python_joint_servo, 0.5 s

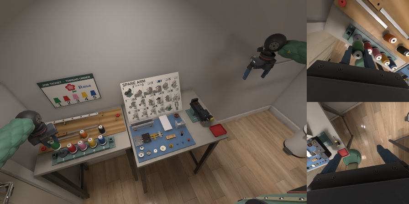R joints 86 58 -79 106 -90 98 -132, 755 -340 1189, 0 0 -100, 0 -100 0, 110. L joints 31 94 -49 90 94 -71 30, 566 847 1004, 0 0 -100, 55 -84 0, 33. Torso joints 801. Base. Camera 125 361 1722, 68 -9 -73, -13 -99 0
right.servo_j([1.496, 1.018, -1.377, 1.853, -1.575, 1.703, -2.311])
right.gripper.move(0.110)
left.servo_j([0.540, 1.643, -0.860, 1.577, 1.634, -1.244, 0.530])
left.gripper.move(0.033)
torso.move(0.801)
base.move(0.000, 0.000, 0.000)

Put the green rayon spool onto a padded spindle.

left.servo_j([0.530, 1.637, -0.868, 1.573, 1.631, -1.228, 0.530])
left.gripper.move(0.029)
